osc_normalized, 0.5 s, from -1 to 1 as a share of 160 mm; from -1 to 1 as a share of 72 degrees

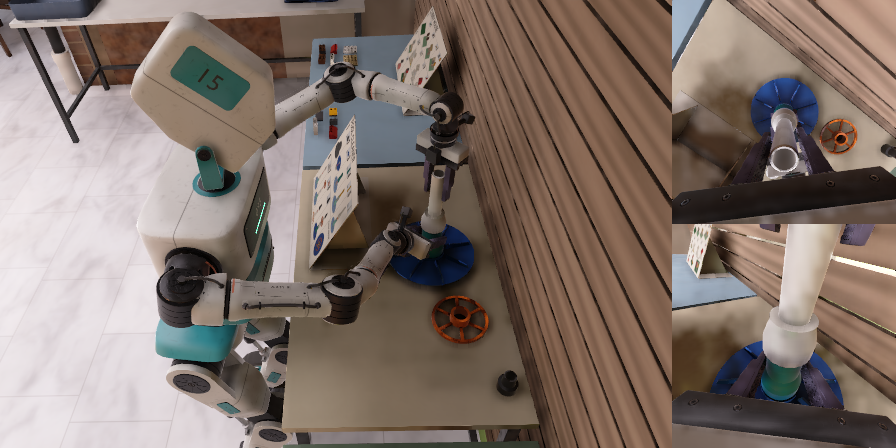R 558 273 84, 51 68 -53, 80 -60 0, 60. L 555 270 258, 0 0 -100, 78 -62 0, 48. Base. Camera 446 -817 1212, -11 70 -71, 99 11 -5

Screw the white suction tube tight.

[0.000, 0.000, 0.000, 0.000, 0.000, 0.000, 0.22, -0.005, -0.001, 0.000, 0.002, 0.002, 0.826, 0.26, 0.000, 0.000, 0.000]
